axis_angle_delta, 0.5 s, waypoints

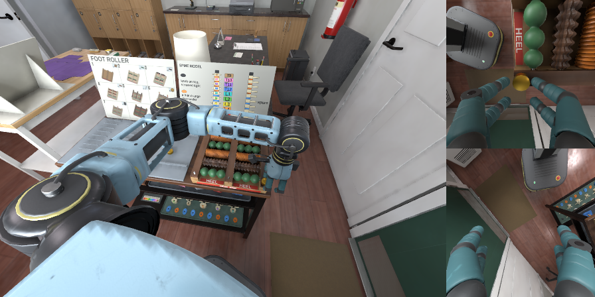R 316 -302 263, 0 0 -100, 16 99 0, 112, tips 19 -66 131, 19 66 131, -19 66 131, -19 -66 131. L 430 52 73, 0 1 -100, 92 38 0, 32, tips 18 24 131, 19 -24 131, -19 -24 131, -19 24 131. Base. Head 33 49. Camera 119 41 549, 55 36 -75, 55 -84 0

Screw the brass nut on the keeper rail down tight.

right position: 0.0 0.0 0.0; rotation: -0.99 -0.12 0.05 0.1
left position: 1.1 1.3 0.0; rotation: 0.00 -0.01 1.00 55.9; thumb: 0.0 0.0 0.0; index: 0.0 0.0 0.0; middle: 0.0 0.0 0.0; ring: 0.0 0.0 0.0
base: 0.0 0.0 0.0
